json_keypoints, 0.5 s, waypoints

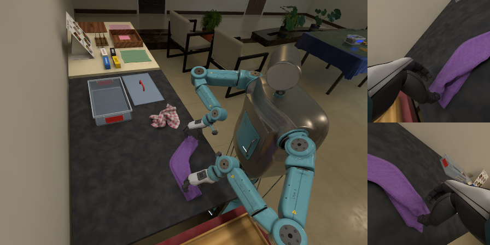R 412 -81 55, 0 0 -100, 94 -33 0, 45, tips 15 17 125, 21 77 125, 4 77 126. L 451 224 56, 0 -1 -100, -100 -7 0, 46, tips 15 -16 125, 21 -77 125, 4 -77 125. Base. Camera 636 609 850, -16 -70 -69, -99 11 12
{"right": {"points": [412.2, -80.4, 174.9, 380.9, -70.1, 55.0, 442.6, -91.5, 54.9], "thumb": [14.8, 16.7, 124.8], "index": [20.7, 77.1, 125.1], "middle": [4.4, 77.0, 125.5]}, "left": {"points": [450.2, 224.6, 175.8, 417.6, 221.6, 55.8, 483.5, 226.0, 55.9], "thumb": [15.2, -16.3, 124.6], "index": [20.8, -77.3, 125.4], "middle": [4.3, -77.5, 125.2]}, "base": [0.0, 0.0, 0.000]}

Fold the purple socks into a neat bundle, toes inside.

{"right": {"points": [420.4, -77.0, 212.8, 387.8, -73.9, 92.8, 452.8, -81.1, 92.8], "thumb": [14.8, 16.0, 124.5], "index": [20.4, 77.2, 125.5], "middle": [4.1, 77.2, 125.1]}, "left": {"points": [465.6, 241.2, 217.2, 436.1, 239.5, 96.3, 502.6, 241.5, 98.3], "thumb": [15.4, -16.1, 124.4], "index": [20.7, -77.5, 125.5], "middle": [4.3, -77.7, 125.2]}, "base": [0.0, -0.3, 0.000]}
